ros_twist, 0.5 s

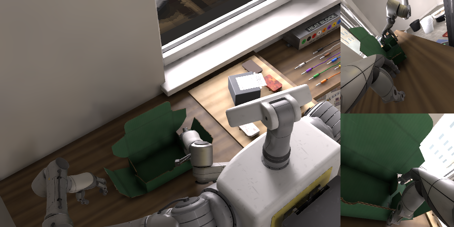R 542 -86 839, 22 -9 -97, 89 -40 24, 104, tips 9 -7 133, 26 116 133, 7 113 135, -11 44 71. L 611 305 840, -1 -12 -99, 9 99 -12, 52, tips 13 -17 134, 25 -88 135, 7 -83 135, -11 -43 72. Base. Camera -392 584 2383, 55 -36 -75, -62 -78 -8

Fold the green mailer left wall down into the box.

right_twist: {linear: {x: 0.000, y: 0.000, z: 0.000}, angular: {x: 0.00, y: 0.00, z: 0.00}}
right_gripper: {position: 0.101}
right_thumb: {thumb_x: 0.000, thumb_y: 0.000, thumb_z: 0.000}
right_index: {index_x: 0.000, index_y: 0.002, index_z: -0.001}
right_middle: {middle_x: 0.000, middle_y: 0.000, middle_z: 0.000}
right_ring: {ring_x: 0.000, ring_y: 0.000, ring_z: 0.000}
left_twist: {linear: {x: -0.011, y: -0.092, z: -0.005}, angular: {x: -0.17, y: 0.01, z: 0.00}}
left_gripper: {position: 0.038}
left_thumb: {thumb_x: 0.000, thumb_y: -0.018, thumb_z: -0.002}
left_index: {index_x: 0.000, index_y: 0.013, index_z: -0.001}
left_middle: {middle_x: 0.000, middle_y: 0.013, middle_z: -0.002}
left_ring: {ring_x: 0.000, ring_y: 0.000, ring_z: -0.004}
cmd_vel: {linear: {x: 0.000, y: 0.000}, angular: {z: 0.000}}
